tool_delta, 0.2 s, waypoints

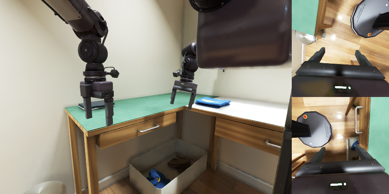R 182 159 686, -21 97 -7, -65 -8 76, 100. L -157 144 423, 1 100 0, 81 -1 -58, 100. Base. Camera 1031, 0 17 99, 100 0 0

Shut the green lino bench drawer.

done
